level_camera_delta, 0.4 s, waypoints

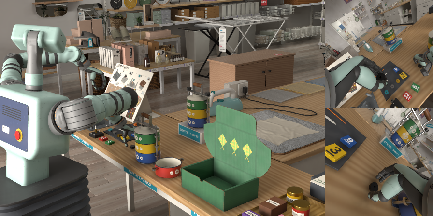R -172 788 2026, 0 100 0, 96 0 29, 40, tips 12 13 104, 18 66 105, 4 66 105. L -331 543 2180, 11 97 -23, -90 0 -44, 18, tips 13 -24 104, 18 -53 105, 3 -55 105. Base. Camera 812, -1 29 96, 100 4 0

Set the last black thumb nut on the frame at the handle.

R499512500500500500499t500502500i500499500m500499500 L500500500500500500486t501487496i500509497m500505498 B500500500
